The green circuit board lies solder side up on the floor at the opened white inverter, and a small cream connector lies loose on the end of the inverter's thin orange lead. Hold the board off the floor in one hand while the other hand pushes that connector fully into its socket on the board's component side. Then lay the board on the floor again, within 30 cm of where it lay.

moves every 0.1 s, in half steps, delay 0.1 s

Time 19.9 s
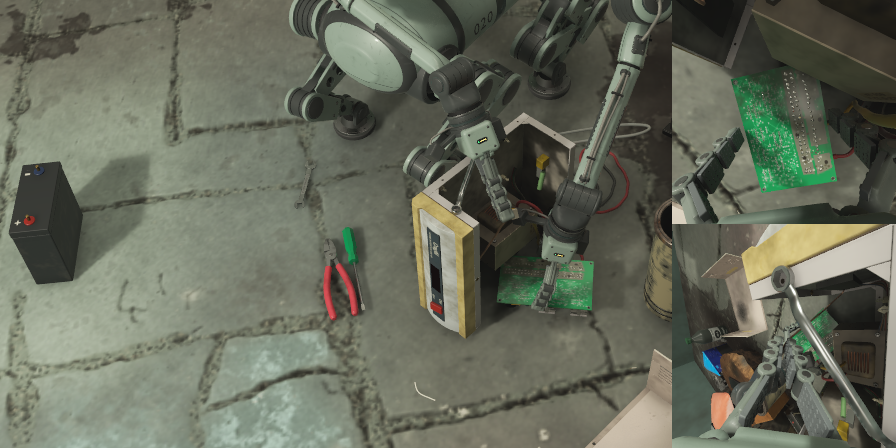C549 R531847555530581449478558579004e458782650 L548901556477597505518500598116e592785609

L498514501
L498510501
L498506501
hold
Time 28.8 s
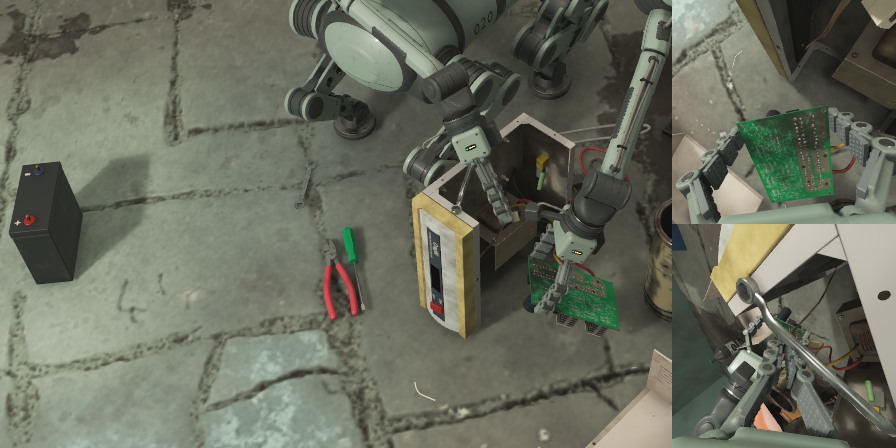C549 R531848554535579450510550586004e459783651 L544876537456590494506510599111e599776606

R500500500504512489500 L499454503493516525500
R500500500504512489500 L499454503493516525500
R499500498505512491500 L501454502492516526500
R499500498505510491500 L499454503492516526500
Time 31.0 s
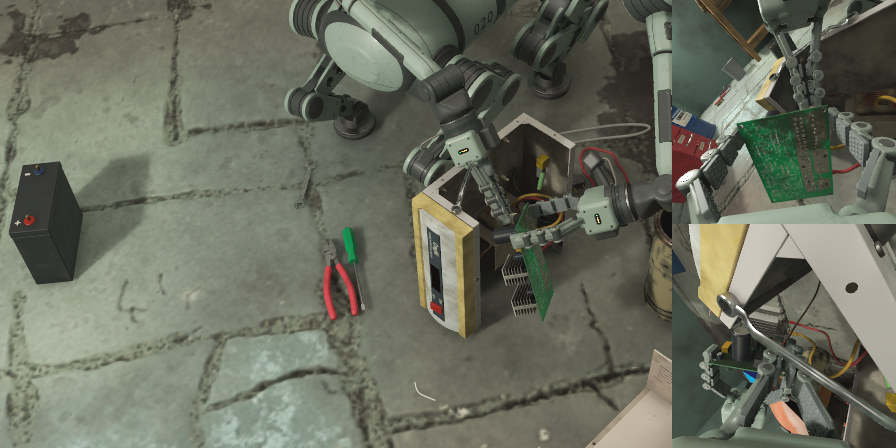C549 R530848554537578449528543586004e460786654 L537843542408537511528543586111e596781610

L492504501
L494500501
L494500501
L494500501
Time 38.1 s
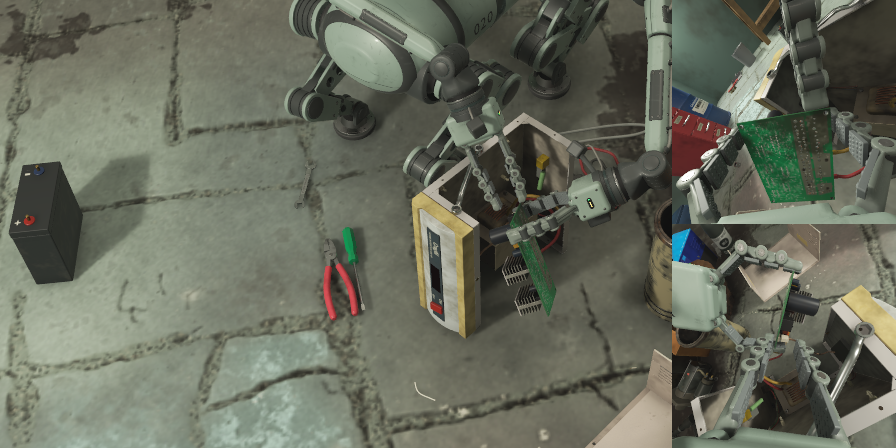C549 R532841558534579450408539500032e447765637 L534845544408540494517552584110e599784624

Re503532521
R500498500e507546532
Re513550536
Re519548538
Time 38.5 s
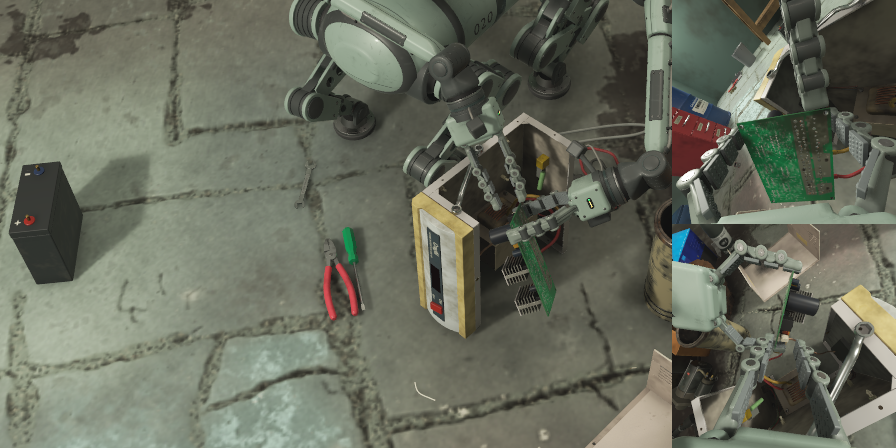C549 R532841558534580450408539500032e448771641 L534845544408540494517552584110e599784624

Re522544536
R501504497
R505506496499502503500
R508508492
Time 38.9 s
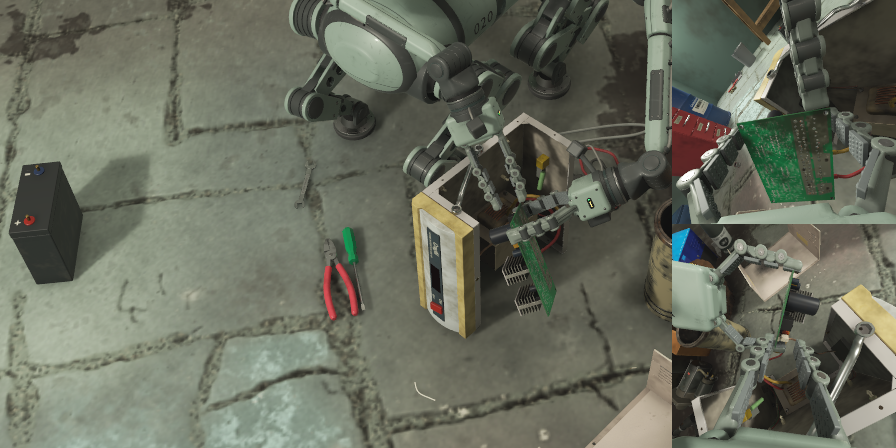C549 R532841558534580450408539500032e452779648 L534845544408540494517552584110e599784624

R507512490500502500500
R506512493
R506510493
R503510492e517506504
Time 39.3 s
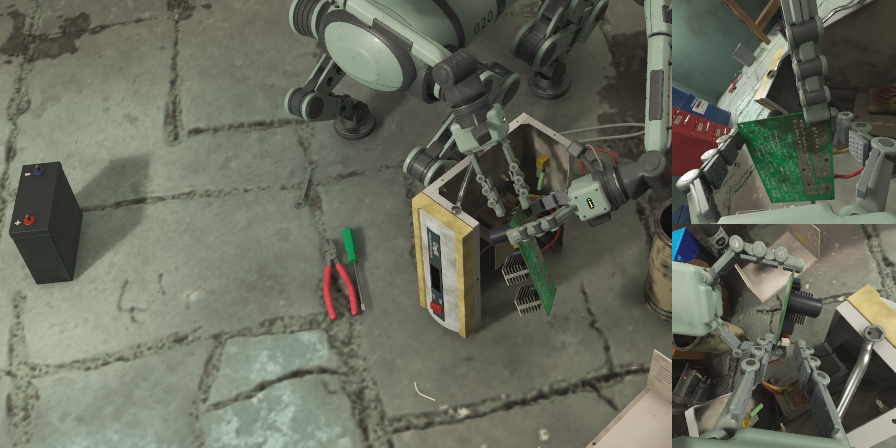C549 R534844556533580450408539501032e455778647 L534845544408540494517552584110e599784624

R504508494e517510508
R503504497e509506505
hold
hold
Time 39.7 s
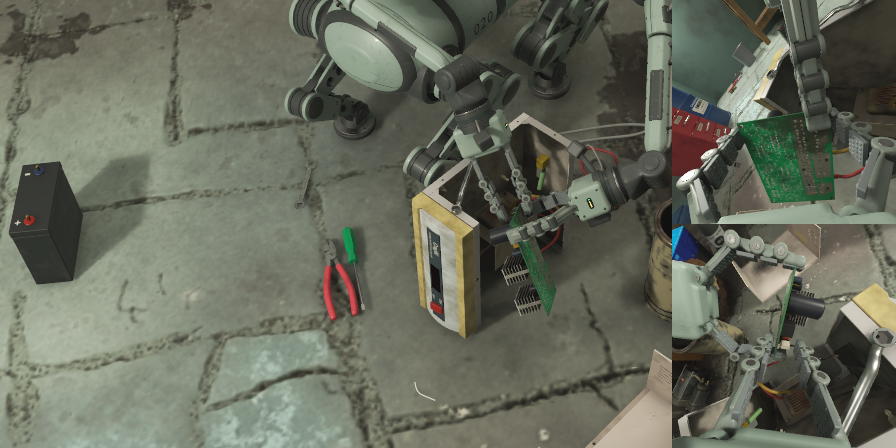C549 R535845555533580450408539501032e458780648 L534845544408540494517552584110e599784624

R500500500500500500468
hold
hold
hold
hold
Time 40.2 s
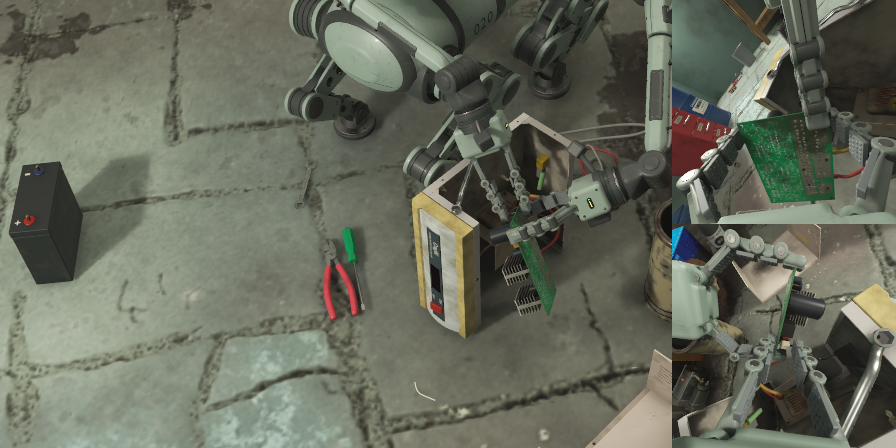C549 R535845555533580450408539501020e458780648 L534845544408540494517552584110e599784624

L503498501499500498500
L503498501
hold
hold
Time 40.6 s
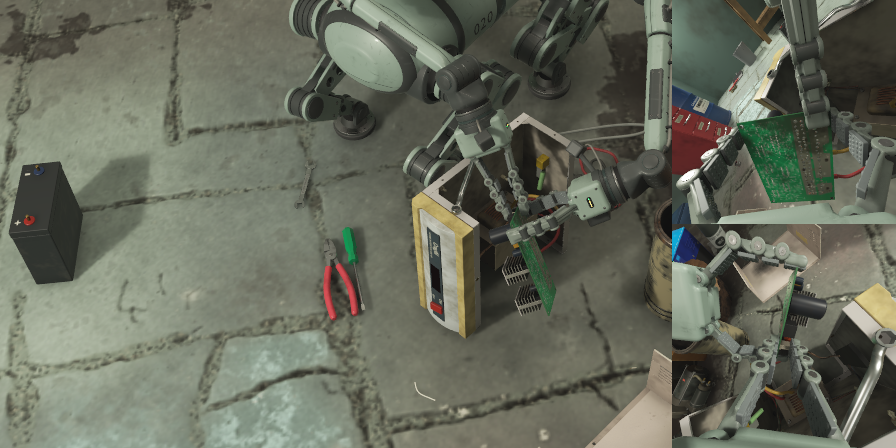C549 R535845555533580450408539501016e459780648 L534845544408540493516552584110e599784625

hold
hold
hold
hold
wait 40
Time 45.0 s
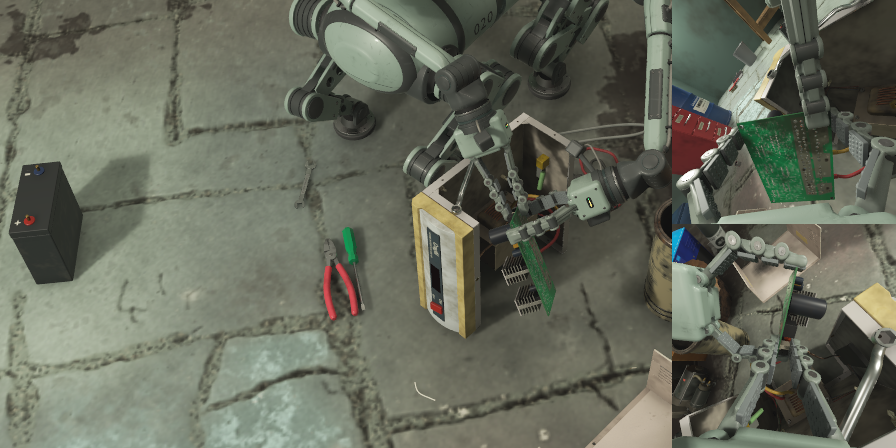C549 R535845555533580450408539501016e458780648 L534845544408540493516552584110e599784625

hold
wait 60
R497500499499500503512
hold
hold
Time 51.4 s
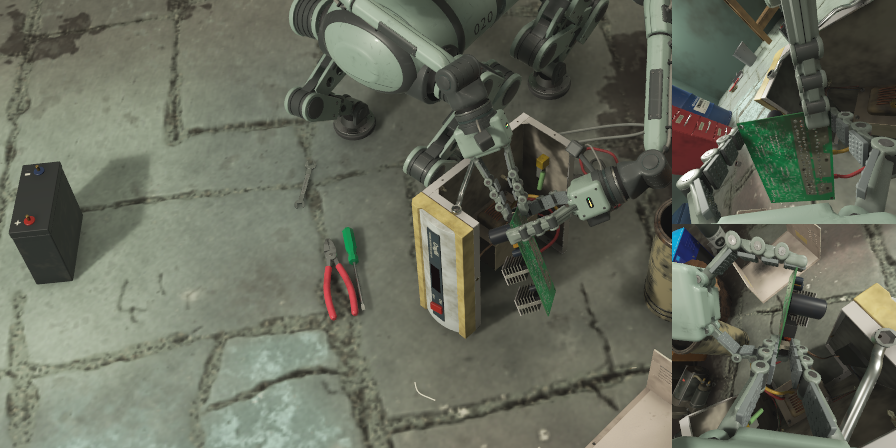C549 R535845555533580449408539501016e458780648 L534845544408539493516553583110e599784625

hold
R500498500500498500500
hold
hold
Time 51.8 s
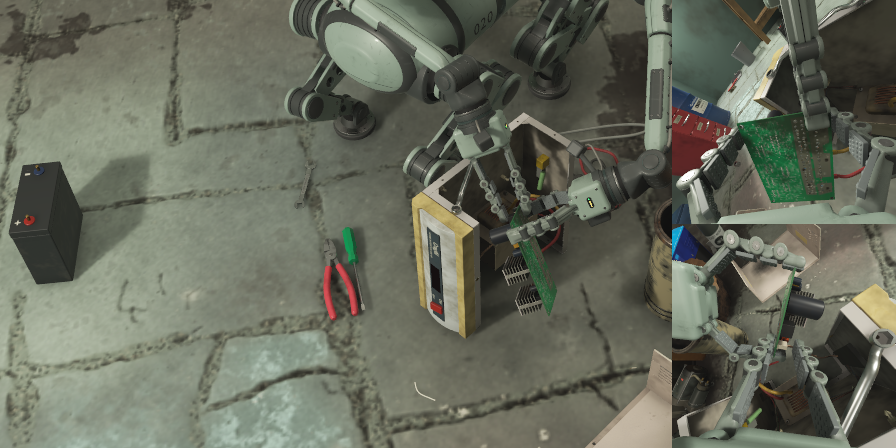C549 R535845555533580450408539501028e458780648 L534845544409540494517552584110e599784624

R499494503
R496490506
R495486509
R496482511
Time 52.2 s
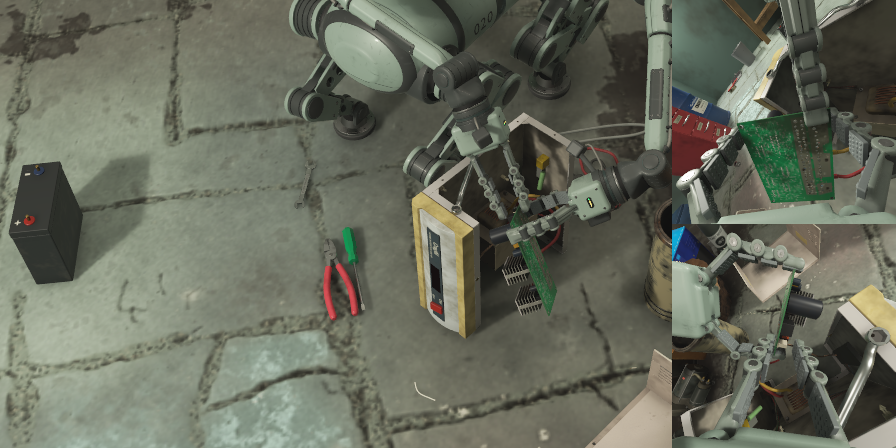C549 R534844556533580450408539501028e457780648 L534845544409540494517552584110e599784624

R498474510
R500464509 L502500499
R503450512 L503510497501496493500e507492497
R500440515 L506522493506490484500e512490497
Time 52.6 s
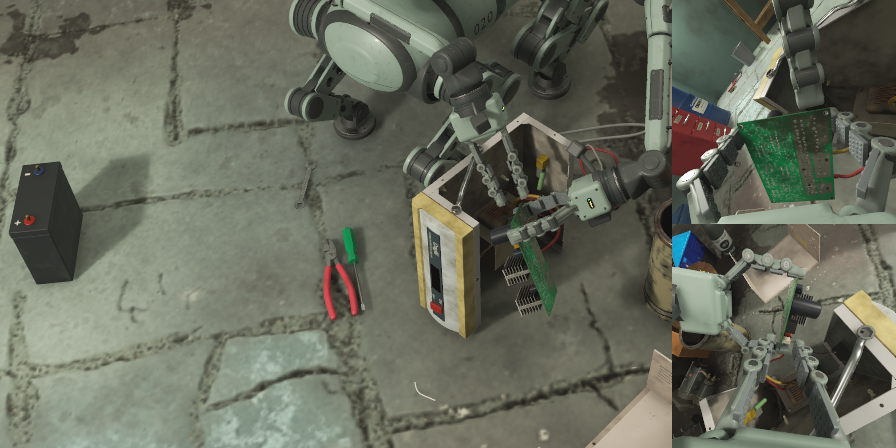C549 R534837558533580450408539501028e453780648 L534846544409541493517552584110e599784624

R492428526 L512534488508486479500e513490499
R485426535500500500524 L513544485509484476500e510490493
R482440530 L512546488510484474500e509490492
R487458521502500499540 L512544488510484472500e510488489
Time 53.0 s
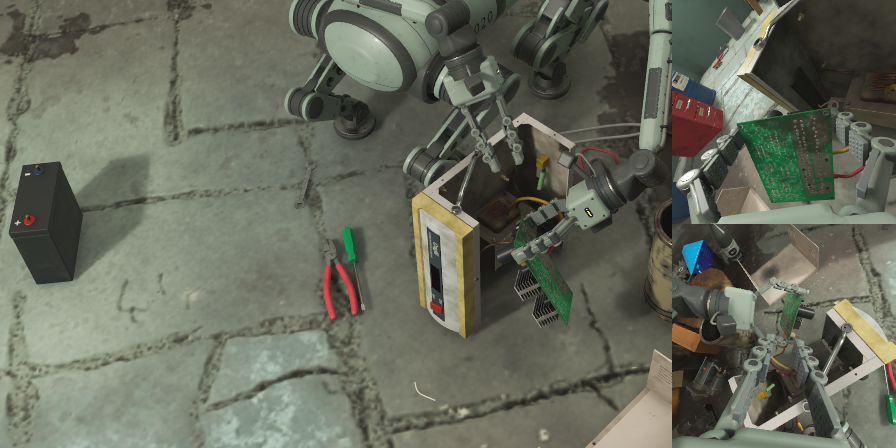C549 R531821564533579449408539501028e446779649 L536855541418555488516543589110e601782623

R492466517502500499540 L514544487510484472500e512486484
R492468517500500500540 L513542490510484474500e510484478
R492472517500500500540 L514540492510484474500e508484474
R493472514500500500540 L512538493510484472500e507482471
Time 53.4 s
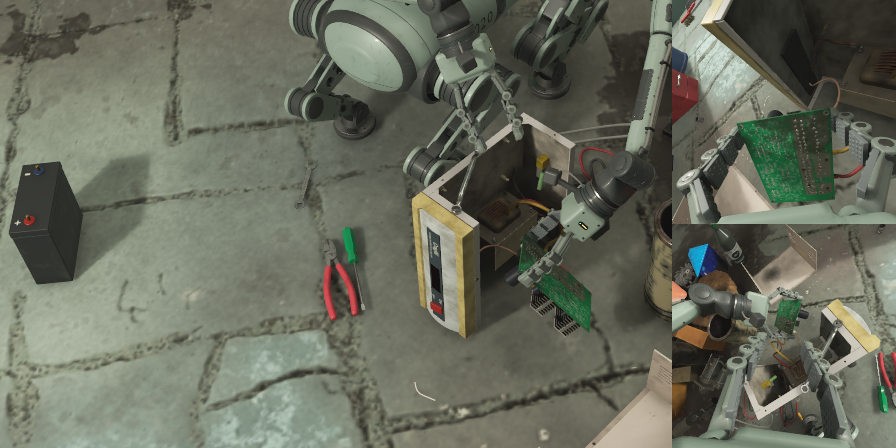C549 R529814568533580449408539501059e441778649 L539865539432572484512532594110e603779620

R494478511500500500540 L512540493510484472500e503484466
R495482509500500500536 L512538493510484474500e497488464
R498490505 L514538492512484473500
L514538492511484471500
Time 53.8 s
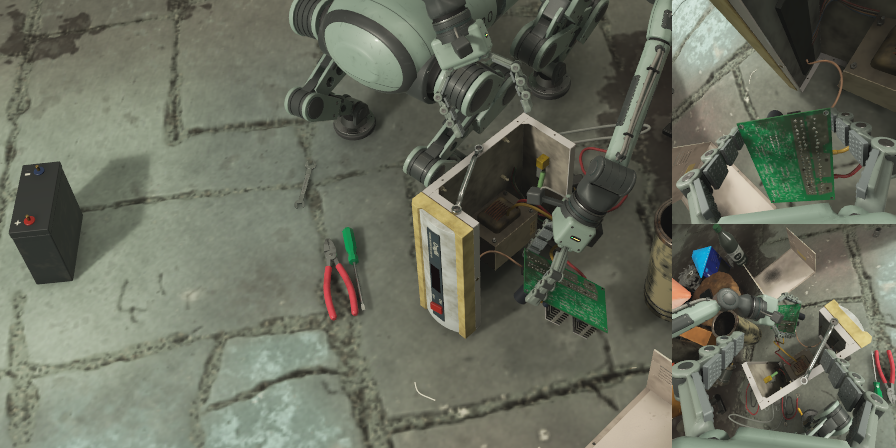C549 R528809571533580449408539501114e439777649 L541875537450585484506522597110e603777613

L513540494511484471500
L513540494510484472500
L511538495510484472500
L508538499510484472500
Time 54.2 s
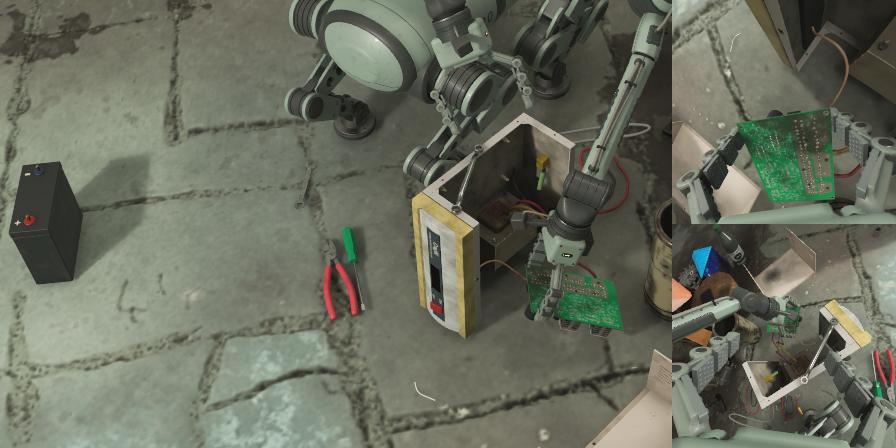C549 R528809571533580449408539501116e439777649 L544884536471595487497513599110e597778606

L505540502510484472500
L506540504508484473500
L504538505508486473500
L504534505506488473500
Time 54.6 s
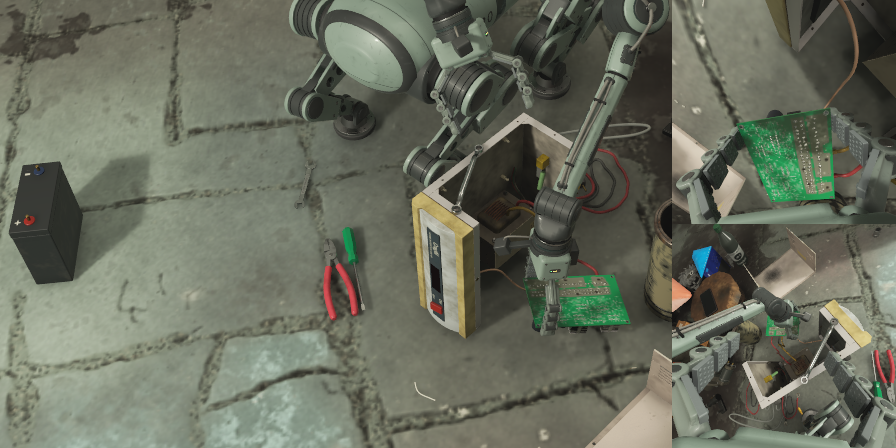C549 R528809571533580449408539501116e439777649 L546894536492599491487508599110e587783602

L502530504505490481500
L502526504503494488500
L501522502501496493500
L500518500500498496500
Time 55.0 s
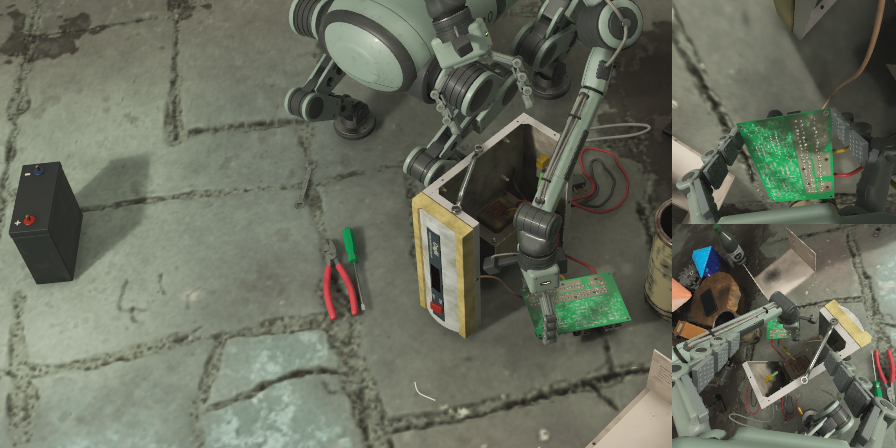C549 R528809571533580449408539501116e439777649 L546901537505600494482507598110e577788599

L500514500
L502510499
L500506500
hold
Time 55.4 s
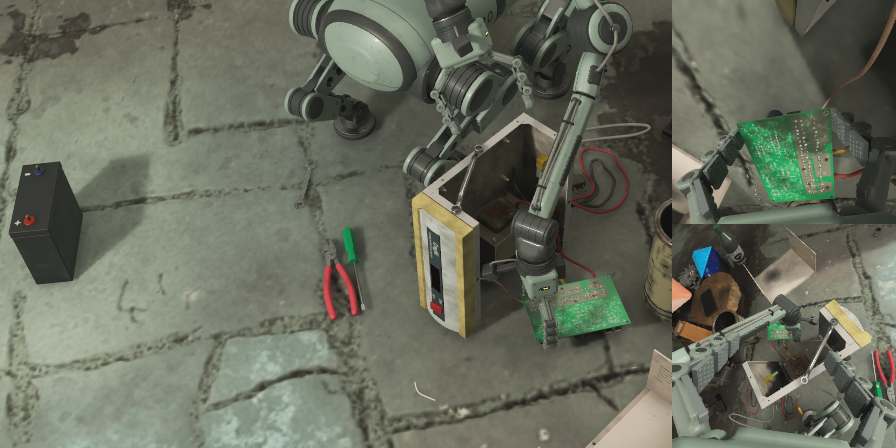C549 R528809571533580449408539501116e439777649 L546904537506600494481507598110e573789599

hold
L500498500500500500500
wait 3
L500498500
hold
hold
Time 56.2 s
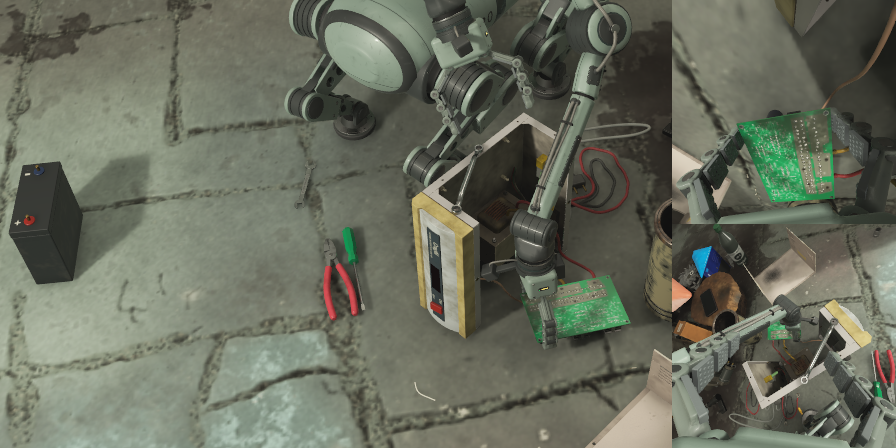C549 R528809571533580449408539501116e439777649 L546904537506600494481507598110e573789599

hold
L500498500499500498510
L500500500500500500500
hold
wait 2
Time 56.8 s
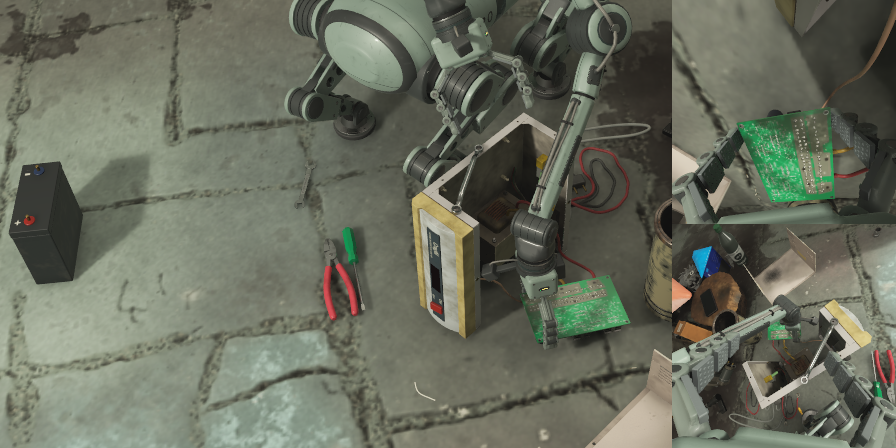C549 R528809571533580449408539501116e439777649 L546904537506600494481507598116e573789599

L500494500
L498482501
L500468500
L502454499
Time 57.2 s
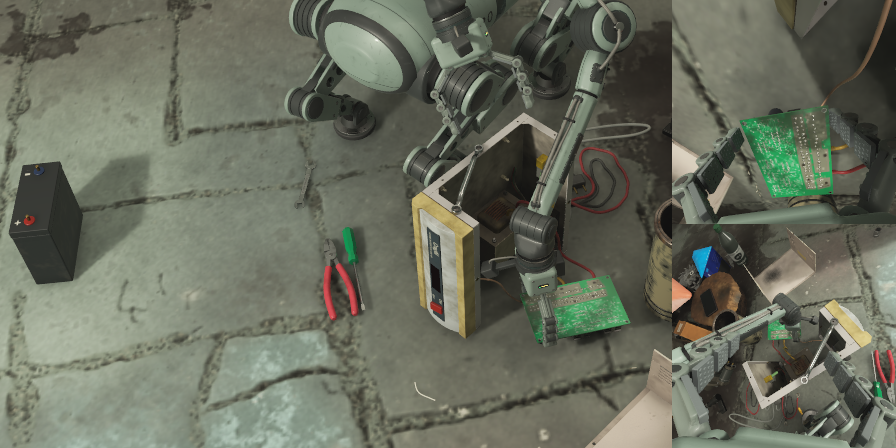C549 R528809571533580449408539501116e439777649 L546901537506600494481507598116e574789599

L508440492
L515428485
L523422477
L525418472
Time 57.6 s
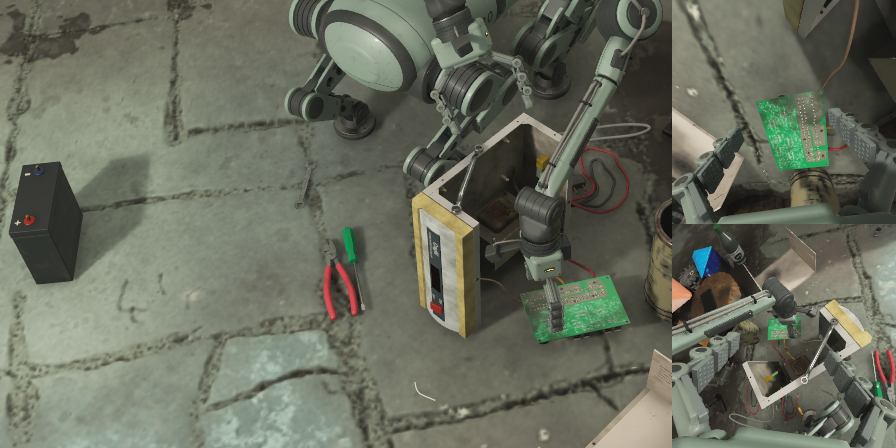C549 R528809571533580449408539501116e439777649 L548887535506600494481507598116e584783599

L524424474
L519438479
L512462488
L507486495
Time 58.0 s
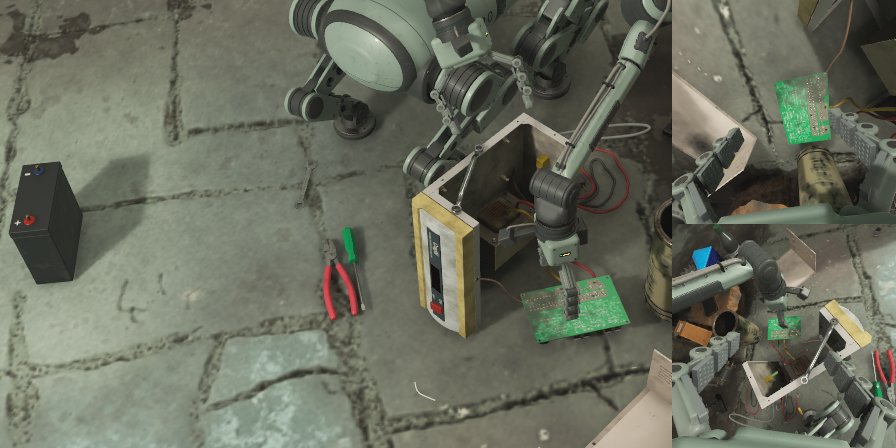C549 R528809571533580449408539501116e439777649 L553872529506600494481507598116e593775596

L501498497
hold
hold
hold
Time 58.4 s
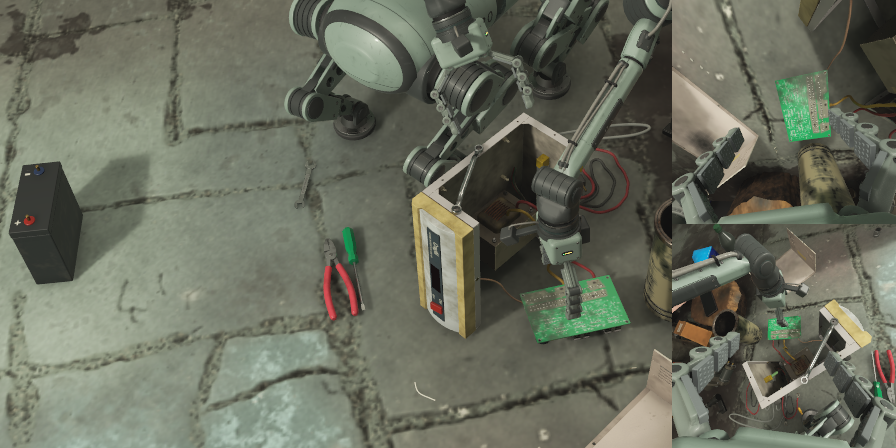C549 R528809571533580449408539501116e439777649 L553871529506600494481507598116e594774595

hold
hold
hold
hold
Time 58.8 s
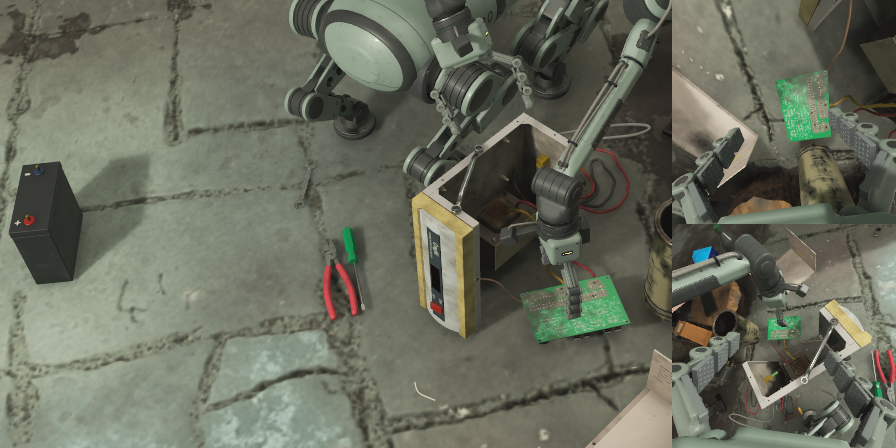C549 R528809571533580449408539501116e439777649 L553871529506600494481507598116e594774595

hold
hold
hold
hold
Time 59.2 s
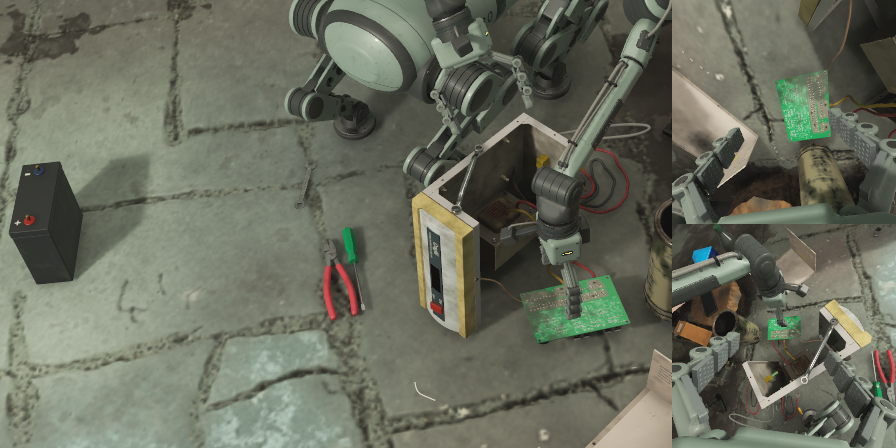C549 R528809571533580449408539501116e439777649 L553871529506600494481507598116e594774595

done
